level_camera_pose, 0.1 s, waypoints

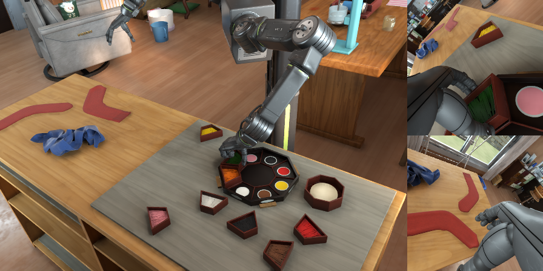R -394 546 1446, 0 100 0, -100 0 -10, 81, tips 13 -10 103, 18 89 104, 3 90 105, -11 90 102, -24 88 86. L 37 780 912, 0 100 1, 80 0 -61, 52, tips 13 -7 105, 20 -71 105, 5 -72 105, -9 -34 52, -17 -33 47. Base. Camera 1681, -5 59 80, 100 9 0
R402637611500600500400500490081t500500500i500500500m500500500r500500500l500500500 L509695478500600501580500439052t500500500i500500500m500500500r500500500l500500500 B500500500

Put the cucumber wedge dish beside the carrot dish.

L509695477500600500580500440037t501483499i499509499m500509499r500500498l500500498 B501500500
